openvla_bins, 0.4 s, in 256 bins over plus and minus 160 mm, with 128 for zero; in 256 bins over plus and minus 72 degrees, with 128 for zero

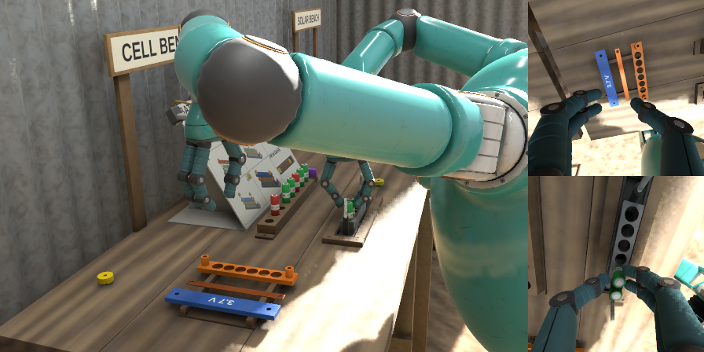R 176 49 1125, 8 95 30, 99 -4 -12, 18, tips 0 -17 145, 12 17 147, -12 19 147. L -72 28 820, 4 95 32, 60 -28 75, 39, tips 0 29 146, 12 -27 146, -12 -27 146. Base. Camera 1322, -4 -95 -31

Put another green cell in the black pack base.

128 126 128 128 128 128 53 128 128 128 128 128 128 128 127 128 128 128 128 128 128 128 80 128 128 128 128 128 128 128 128 128 128 128 128
